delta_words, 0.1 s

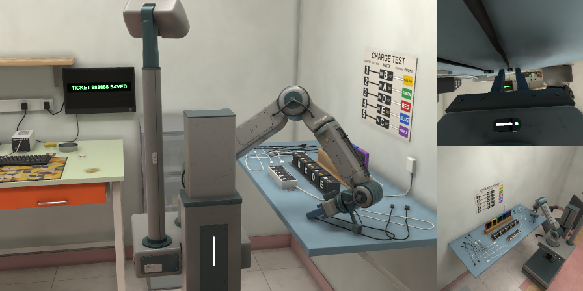R 305 656 1626, -58 53 62, -72 0 -69, 23. Base. Camera 670, 0 25 97, 100 0 0

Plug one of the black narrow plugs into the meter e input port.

R down 2 tipaway 0 close 23 B500500500
